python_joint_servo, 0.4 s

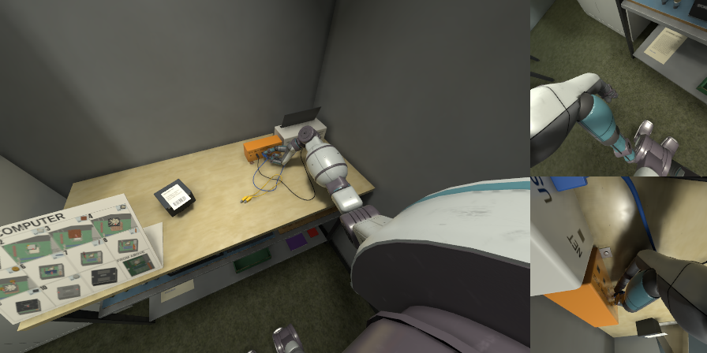R joints 35 29 8 76 69 -83 134, 769 -417 847, 73 67 -14, -30 13 -95, 0, tips 16 50 151, 25 71 155, 9 56 79. L joints -36 14 -1 132 -1 -75 77, 138 238 651, -18 -44 -88, -40 -79 47, 119, tips 21 14 152, 30 -130 154, 6 -130 154. Torso joints 524. Base. Head -31 49. Camera 149 -41 1496, 56 -33 -76, -51 -86 0
right.servo_j([0.609, 0.502, 0.139, 1.333, 1.196, -1.445, 2.341])
right.gripper.move(0.000)
right.move_thumb(0.016, 0.050, 0.151)
right.move_index(0.025, 0.071, 0.155)
right.move_middle(0.009, 0.056, 0.079)
left.servo_j([-0.627, 0.246, -0.025, 2.299, -0.011, -1.301, 1.344])
left.gripper.move(0.119)
left.move_thumb(0.021, 0.014, 0.152)
left.move_index(0.030, -0.130, 0.154)
left.move_middle(0.006, -0.130, 0.154)
torso.move(0.524)
base.move(0.000, 0.000, 0.000)
head.move(-0.535, 0.856)

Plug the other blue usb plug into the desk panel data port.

right.servo_j([0.542, 0.439, 0.194, 1.424, 1.149, -1.338, 2.496])
right.move_thumb(0.021, 0.061, 0.148)
right.move_index(0.027, 0.055, 0.150)
right.move_middle(0.009, 0.056, 0.078)
left.servo_j([-0.626, 0.246, -0.025, 2.298, -0.010, -1.303, 1.344])
left.move_thumb(0.021, 0.013, 0.152)
